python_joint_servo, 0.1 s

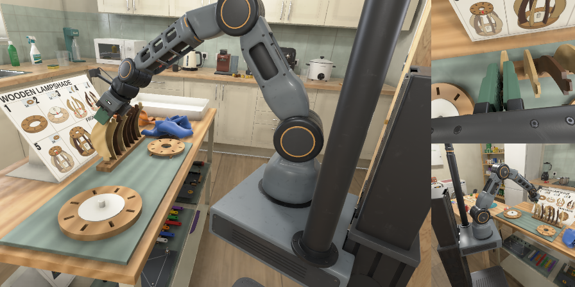R joints -16 27 98 28 18 143, 619 184 198, 56 31 -77, 48 -88 0, 6. Torso joints 541. Base. Camera -100 600 466, 51 -76 -41, -81 -58 6
arm.servo_j([-0.271, 0.479, 1.706, 0.487, 0.317, 2.493])
arm.gripper.move(0.006)
torso.move(0.541)
base.move(0.000, 0.000, 0.000)

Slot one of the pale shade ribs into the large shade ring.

arm.servo_j([-0.294, 0.445, 1.708, 0.596, 0.394, 2.308])
arm.gripper.move(0.000)
